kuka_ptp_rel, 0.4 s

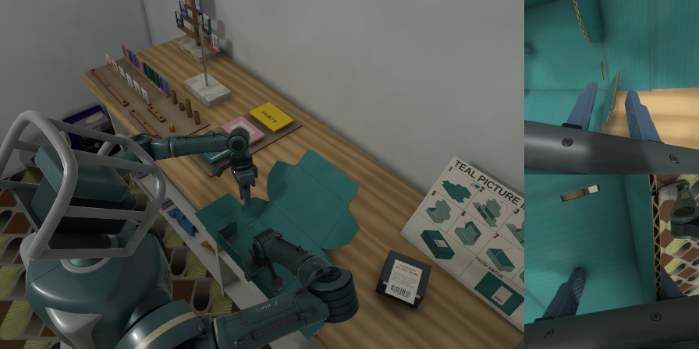R joints 98 22 -125 107 87 -44 -5, 396 -39 865, 3 22 -98, -100 2 -3, 68. L joints 64 35 -63 83 85 -93 23, 499 152 937, -14 -27 -95, 32 90 -30, 36. Torso joints 430. Base. Camera 11 -520 1941, 44 53 -73, 77 -64 0

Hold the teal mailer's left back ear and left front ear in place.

R: GRIP(67.3)
L: PTP_REL {A1 -2.19, A2 -0.40, A3 -1.14, A4 0.36, A5 -1.87, A6 2.87, A7 0.04}
L: GRIP(28.0)
